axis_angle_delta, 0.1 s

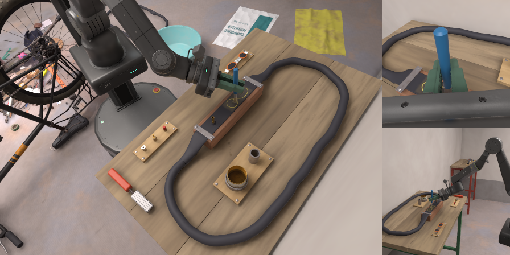R 658 225 921, 68 65 -33, 69 -72 -1, 12. Camera 995 -109 1462, -48 23 -84, 57 82 -11

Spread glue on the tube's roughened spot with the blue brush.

position: -0.9 3.5 0.0; rotation: 0.69 -0.66 0.30 0.4; gripper: 0.0
